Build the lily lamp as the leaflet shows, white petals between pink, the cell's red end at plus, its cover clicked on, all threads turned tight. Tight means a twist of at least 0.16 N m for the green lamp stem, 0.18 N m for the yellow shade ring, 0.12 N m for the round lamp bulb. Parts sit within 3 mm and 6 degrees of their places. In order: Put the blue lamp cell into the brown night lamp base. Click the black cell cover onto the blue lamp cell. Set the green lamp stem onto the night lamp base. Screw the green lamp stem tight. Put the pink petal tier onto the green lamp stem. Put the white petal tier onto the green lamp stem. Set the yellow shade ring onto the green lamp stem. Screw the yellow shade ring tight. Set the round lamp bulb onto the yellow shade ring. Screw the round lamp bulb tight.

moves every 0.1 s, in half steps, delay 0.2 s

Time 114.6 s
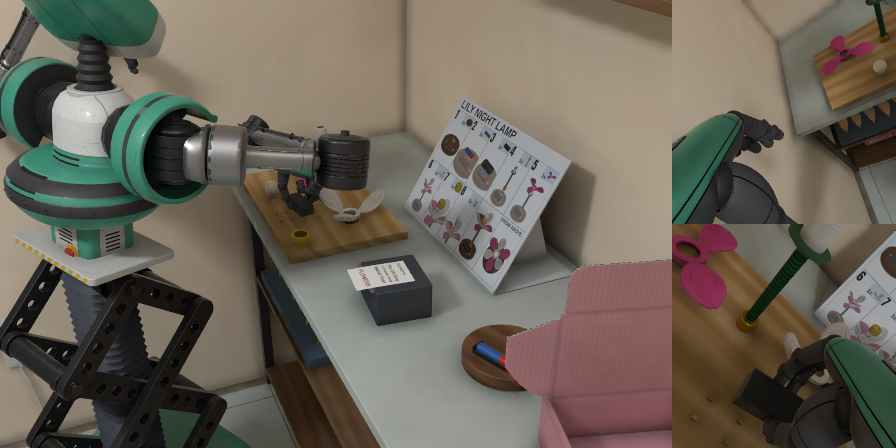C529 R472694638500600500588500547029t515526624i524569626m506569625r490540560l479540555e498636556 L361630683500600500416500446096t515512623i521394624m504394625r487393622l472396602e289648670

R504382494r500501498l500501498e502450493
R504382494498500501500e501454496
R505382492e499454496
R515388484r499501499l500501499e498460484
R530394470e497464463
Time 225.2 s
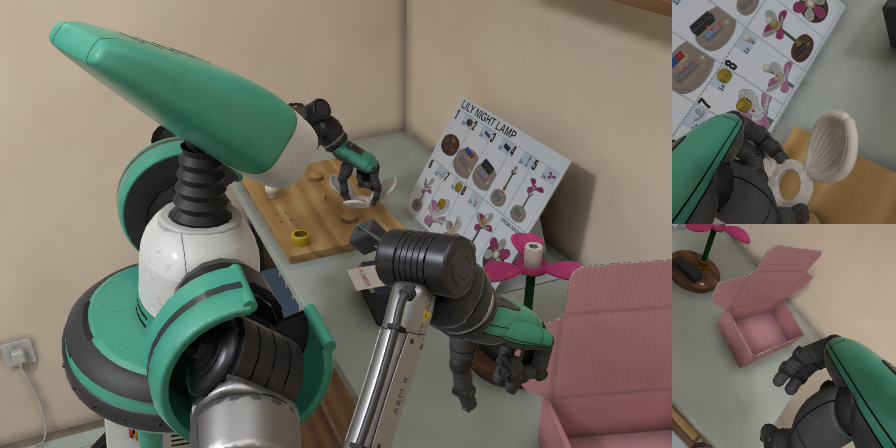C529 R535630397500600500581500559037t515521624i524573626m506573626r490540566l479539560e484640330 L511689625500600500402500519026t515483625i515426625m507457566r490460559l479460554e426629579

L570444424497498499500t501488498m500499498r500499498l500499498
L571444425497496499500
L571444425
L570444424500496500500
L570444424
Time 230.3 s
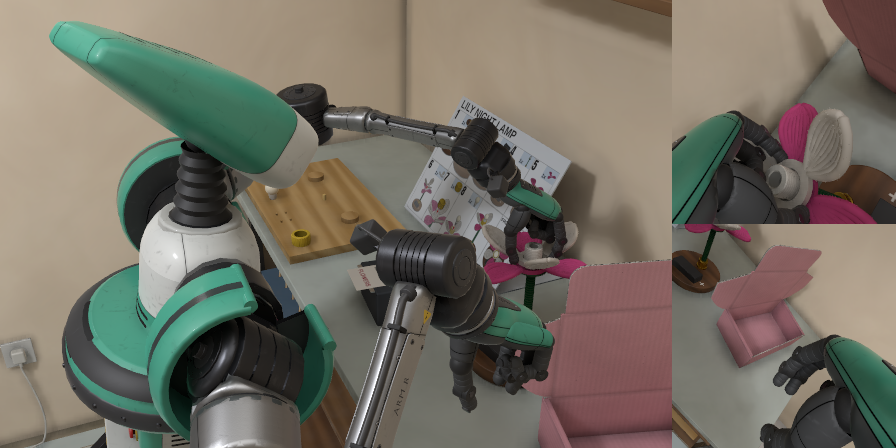C529 R535630397500600500581500559037t515521624i524573626m506573626r490540566l479539560e484640330 L575661512500600500400500501031t515485625i515423626m506455563r490457556l478458551e482617564

Lt500505500m500500506r500502507l501503504
Lm500500506r500501504l500501505
Lm500501505r500500504
L500498500r500500502
L500486500r500500502l501500502
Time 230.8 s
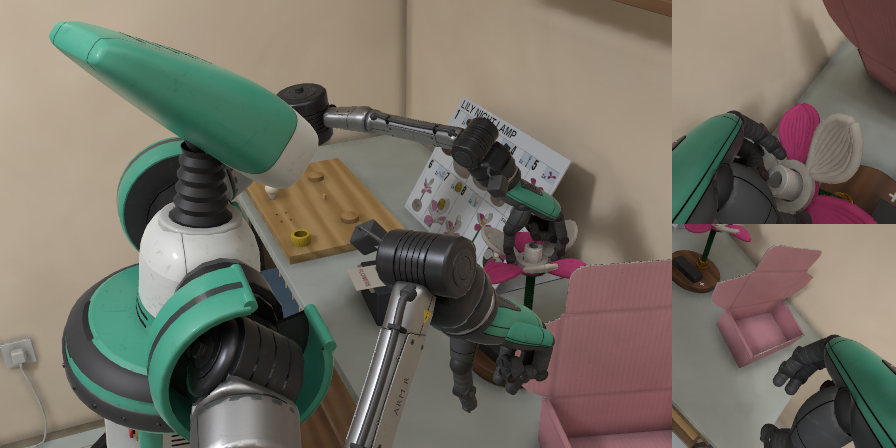C529 R535630397500600500581500559037t515521624i524573626m506573626r490540566l479539560e484640330 L575661512500600500400500501038t515490624i515418626m506455570r490459562l478462556e482617564

L499470498t500500499m500500501r500501502e497484499
L500452500t500496500i500503500e499474496
L500442500t500491500i500508499m500500498r500500499l500499498
L500444500t500498500i500499499m499500500r500500501l500499500
L499456498t500501500
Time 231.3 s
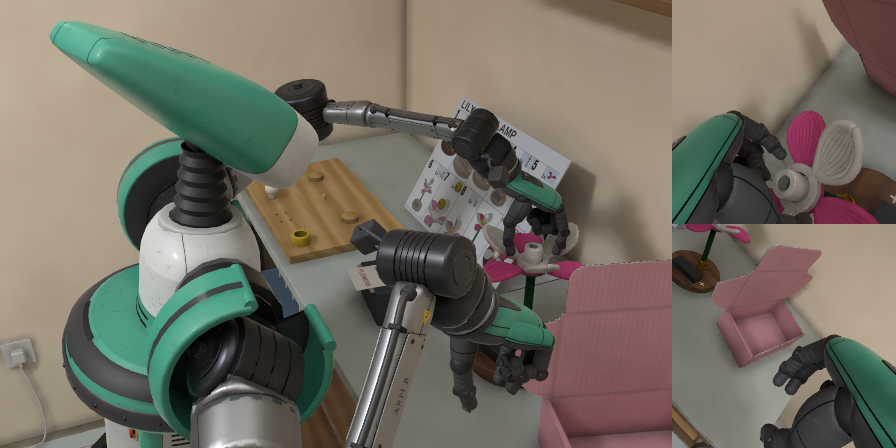C529 R535630397500600500581500559037t515521624i524573626m506573626r490540566l479539560e484640330 L575656511500600500400500501038t515490624i515419626m506456574r490460565l479461560e482614563

L500478500m500500501
hold
hold
L500498500
hold
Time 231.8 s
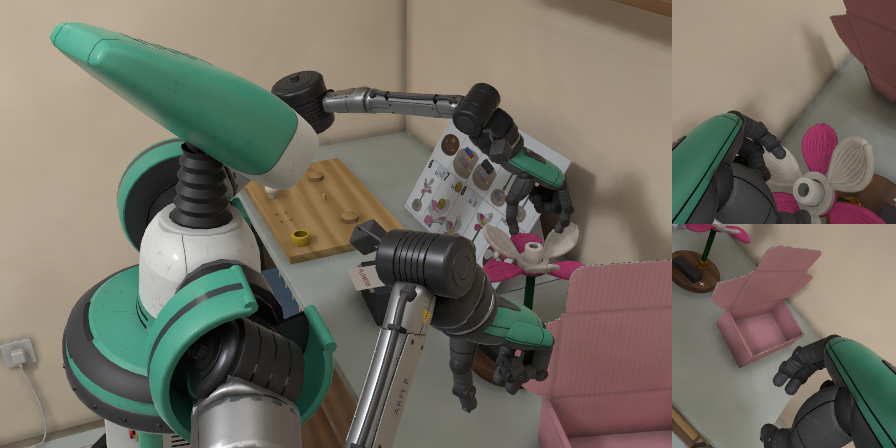C529 R535630397500600500581500559037t515521624i524573625m506573626r490540566l479539560e484640330 L575647511500600500400500501037t515489624i515418625m506456574r490460566l478460560e482611562

Li500499501m500500501
Lt500505501i501494502m499499508
Lt500511501i504489501m499491530
Lt500518500i506482499m499463547
Lt501515499i504484498m501447542
Lt500512498i503492499m501452521
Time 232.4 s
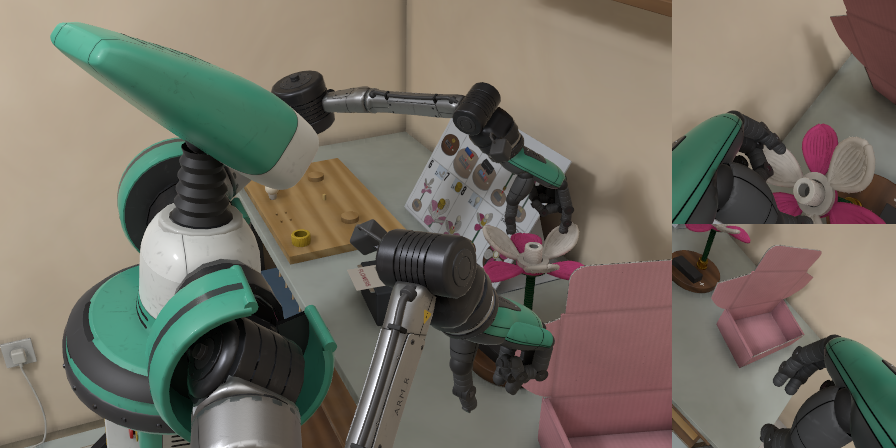C529 R535630397500600500581500559037t515521624i524573626m506573626r490540566l479539560e484640330 L575647511500600500400500501050t515496625i518409626m505454594r490460566l478460560e482611562

Lt500507498i503497500m501475504
Li503498499m500485499
Li502497499
hold
L498500501t500494501i500504501m500502500
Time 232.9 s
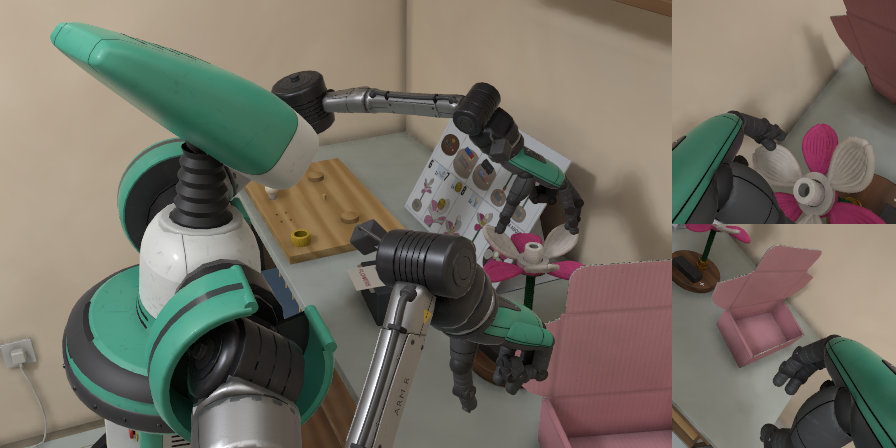C529 R535630397500600500581500559037t515521624i524573626m506573626r490540566l479539560e484640330 L575647511500600500400500501096t515512623i523395624m506395625r490460566l478460560e482611562

L493500509t500488501i500512501m500509500
L482500521t500484501i500516501m500512500
L470498545t500487500i500513500m500512500
L458500566500498500500t500487500i500512500m500512500
L450500584t500493500i500505500m500512500e430506542
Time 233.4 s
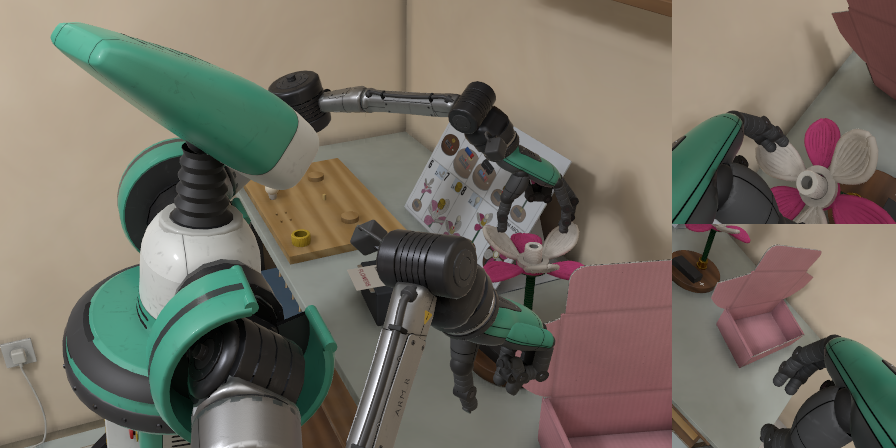C529 R535630397500600500581500559037t515521624i524573626m506573626r490540566l479539560e484640330 L573647514500600500400500501078t515499624i523408625m506404625r490460566l478460560e480611564

L445500594t500494500i500505500m500505500
L442498600498498501500i500503500m500505500
L441500602t500497500i500502500m500501500r500500499
L441500600501498502500t500500501r501500500
L442500600t500498500i500501500m500501500r501500500
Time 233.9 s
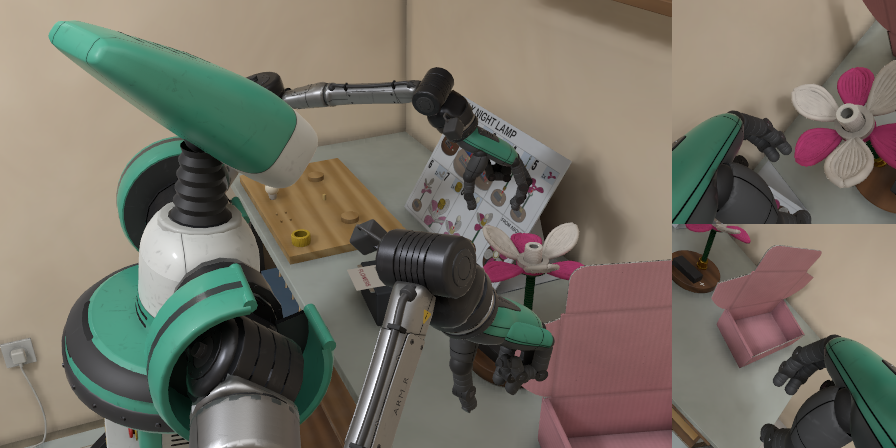C529 R535630397500600500581500559037t515521624i524573626m506573626r490540566l479539560e484640330 L559647539500600500400500499056t515488624i523418625m506417625r490460566l478460560e459616576

L442500600500498500500t500494500i500504500m500503500r500500499l501500499
L441498602500498500500t500500499i500501500m501500500r499500500l500501500
L441498602t500502500m500501500
L441500600501498502500
L440502598m500501500
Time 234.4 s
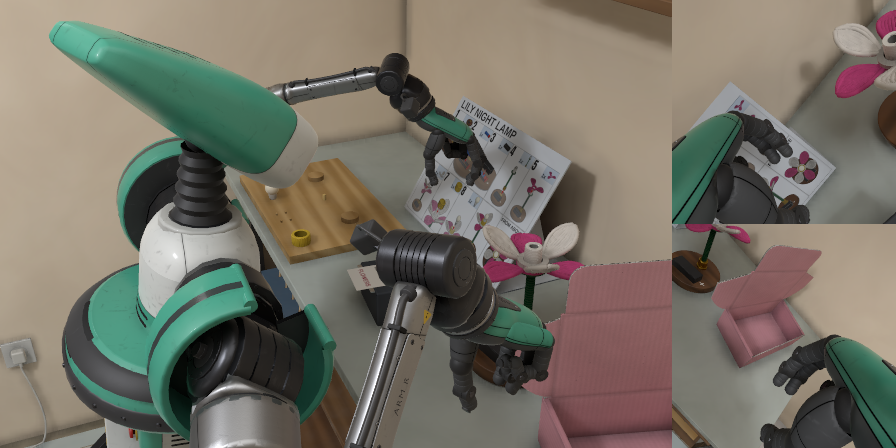C529 R535630397500600500581500559037t515521624i524573626m506573626r490540566l479539560e484640330 L546647562501600500400501498051t515485624i523420625m506418625r490460566l479461559e443620579

L437508595500496500500
L430516589
L423524581
L417536570501498502500
L413546559
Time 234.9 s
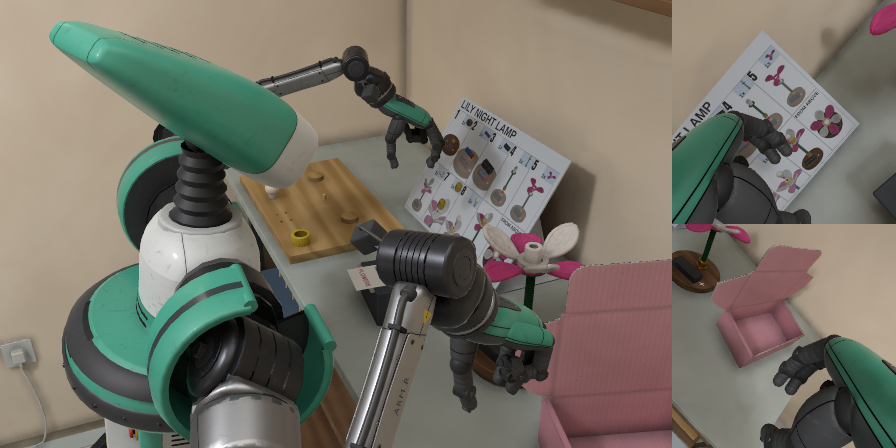C529 R535630397500600500581500559037t515521624i524573625m506573626r490540566l479539560e484640330 L530649585501600500400501496054t515488624i523419625m506419625r490460566l478461560e427623579

Re500502500 L410556545501498502500e423522475
L409560537e423526470
L409562531500498500500
L409564531
L407564531
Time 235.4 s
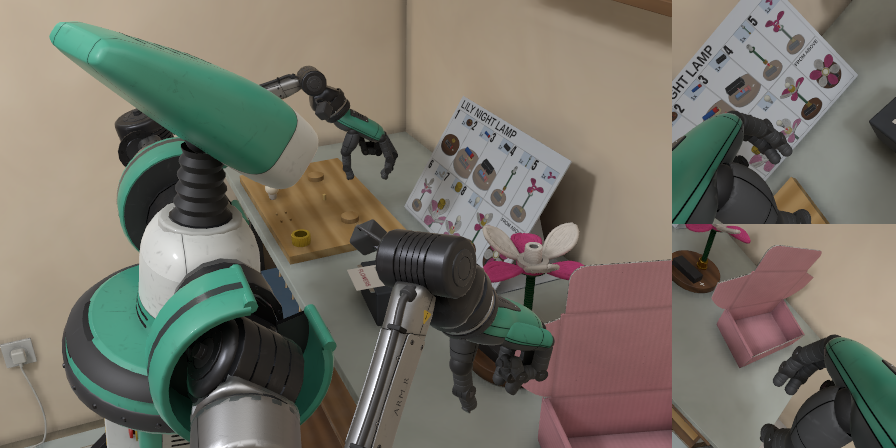C529 R535630397500600500581500559037t515521624i524573626m506573626r490540566l479539560e484640330 L509662598500600500400500495054t515488624i523419625m506419625r490460566l478461560e408628574

L406564530500498500500
L408564529e445516458
L412564528501498502500e454520461
L422560526
L433560522
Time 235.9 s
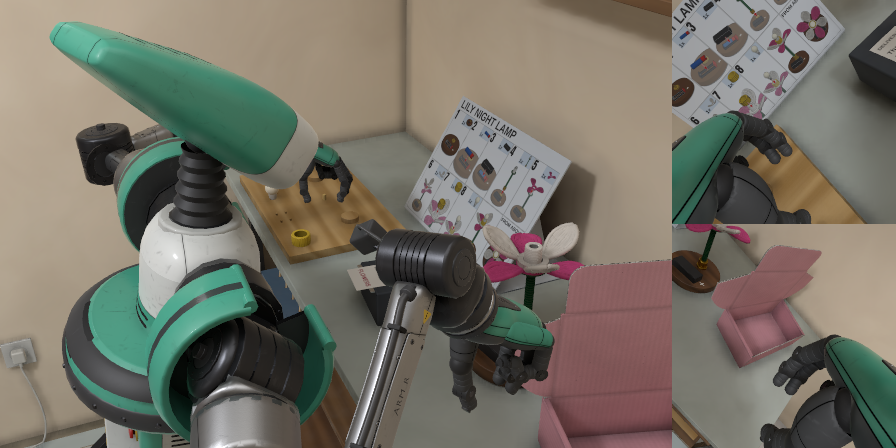C529 R535630397500600500581500559037t515521624i524573626m506573626r490540566l479539560e484639330 L484680607501600500400501493054t515488624i523419625m506419625r490460566l478461560e390633562

L457550516
L479540507
L496522501
hold
hold
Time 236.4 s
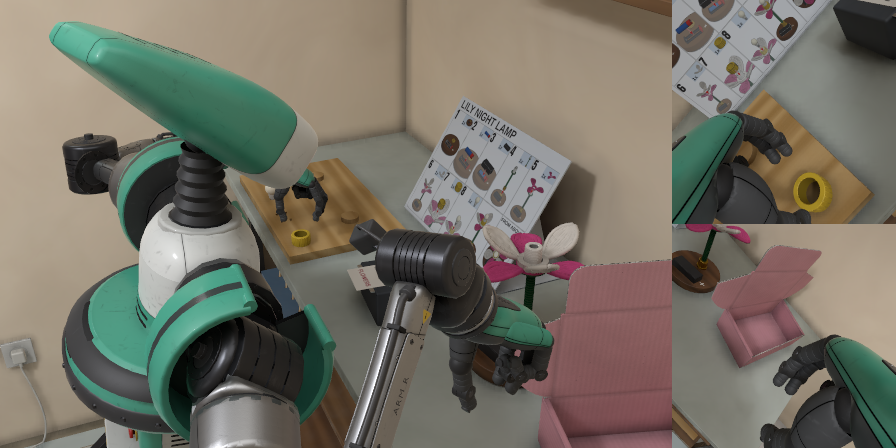C529 R535630397500600500581500559037t515521624i524573626m506573626r490540566l479539560e484640330 L475691610500600500400500493054t515488624i523419625m506419625r490460566l478461560e386634559

L500498500500498500500
hold
hold
L499514503
L499528504
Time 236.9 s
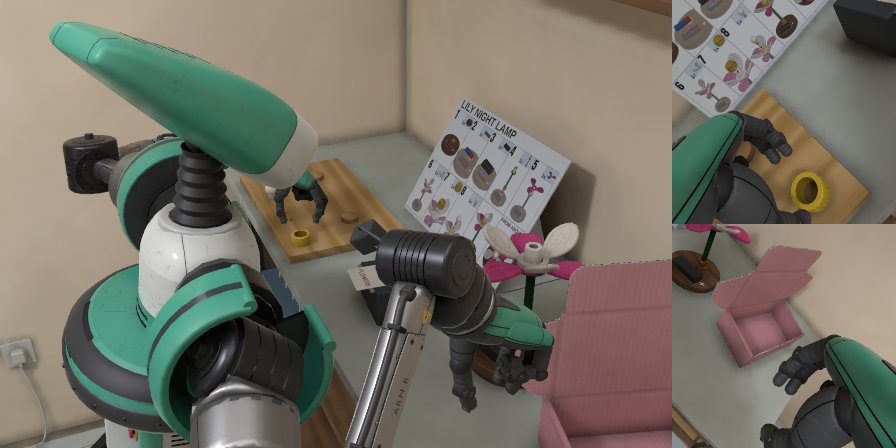C529 R535630397500600500581500559037t515521624i524573626m506573626r490540566l479539560e484640330 L475692610500600500400500492054t515488624i523419625m506419625r490460566l478461560e386634559

L499538504
L499538503
L498536501
L499530498
L500516500
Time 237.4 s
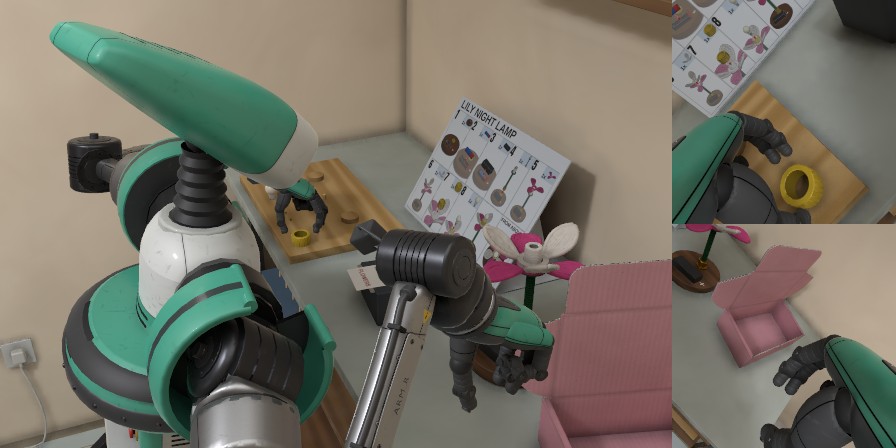C529 R535630397500600500581500559037t515521624i524573626m506573626r490540566l479539560e484640330 L475699611500600500400500492054t515488624i523419625m506419625r490460566l478461560e387635560

L500506500
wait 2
Lt500495500i500505500m500505500
hold
Lt500495500i500505500m500505500
Lt500496500i500505500m500505500
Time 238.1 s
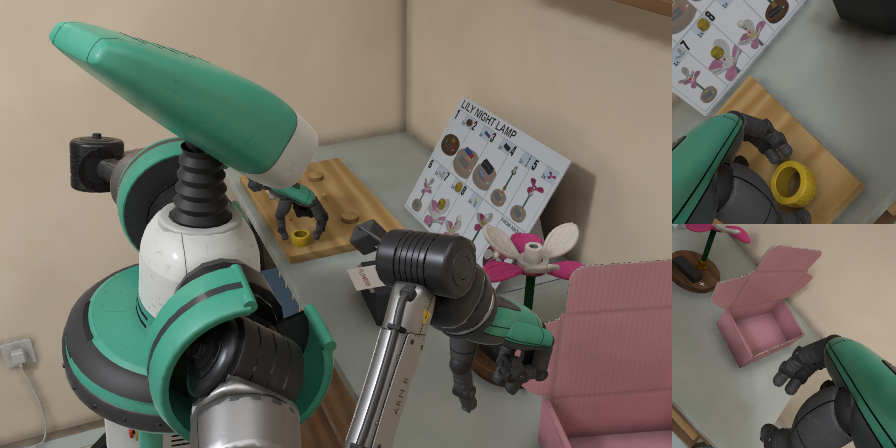C529 R535630397500600500581500559037t515521624i524573625m506573626r490540566l479539560e484640330 L475702611500600500400500492053t515487624i523420625m506420625r490460566l478461560e388635560

Lt500496500i500505500m500505500
Lt500496500i500505500m500505500
Lt500496500i500505500m500505500
Lt500501500i501500500m500505500
Lt500495499i500502499m500502499
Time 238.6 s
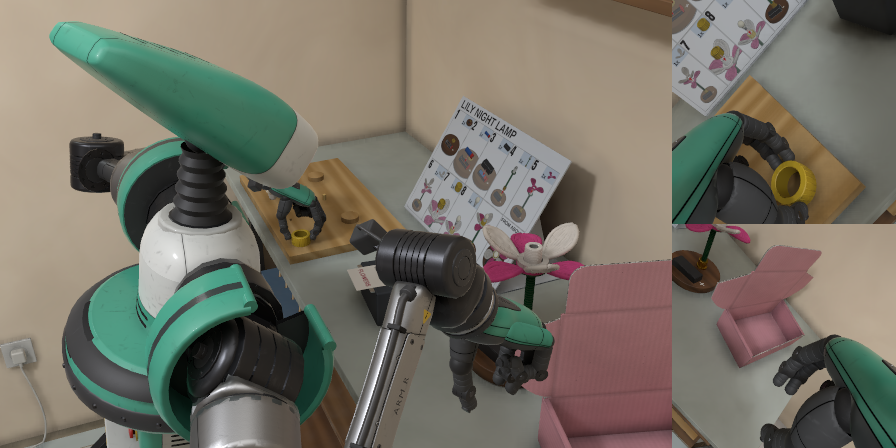C529 R535630397500600500581500559037t515521624i524573626m506573626r490540566l479539560e484640330 L475702611500600500400500492038t515481625i523428625m506428625r490460566l478461560e388635560

Lt501488498i499504499m500503498r500500497l501499498
Lt501485497i499506499m500504498l501499497
Lt501489498i499504499m500504498
L500492500i500506499m500505499r500500497l501500497
L500478500m500506499
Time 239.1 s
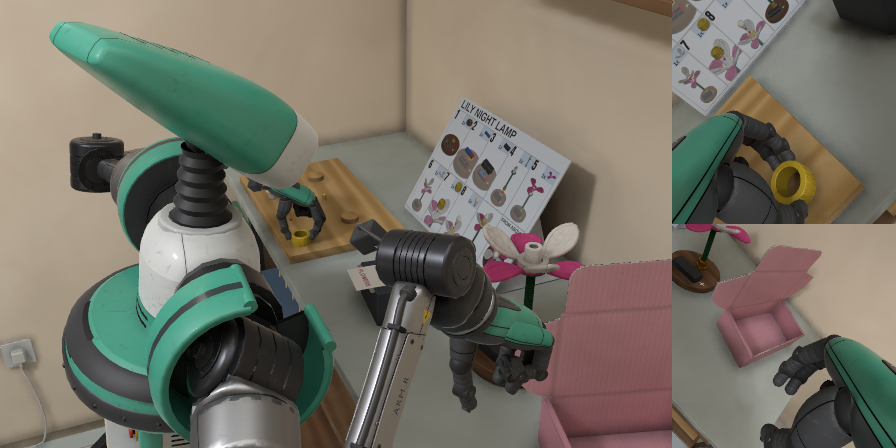C529 R535630397500600500581500559037t515521624i524573626m506573626r490540566l479539560e484640330 L475702611500600500400500492035t515479624i524429625m506429625r490460563l479460557e388635560

L508460493500496500500t500490498r500500497l500500498
L519442482500490500500t500489498i499506499r500499497l500500498e491492493
L535426468500484500500l500499498e491488493
L544414458500478500500t501487498i499506499m500506498r500499497l500499498e494486496
L551410454500474500500t501486498i499507499m500507498l500499498e501484502
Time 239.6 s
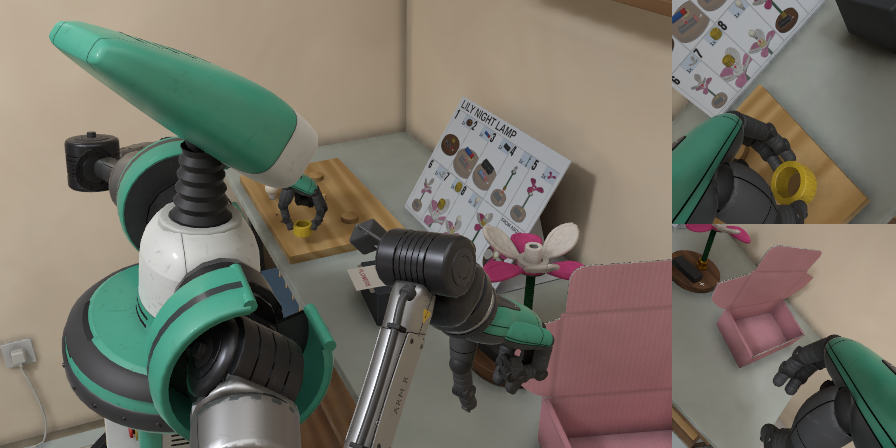C529 R535630397500600500581500559037t515521624i524573625m506573626r490540566l479539560e484640330 L477693609500600500401500488035t515480624i524429625m506429626r490459560l479460554e386634559

L553408453500472500500t501485497r500499498l500499498e507486508
L553410451499474498500
L553408451499474498500r500499499l500499499
L553408451498472501500
L554408451498472501500
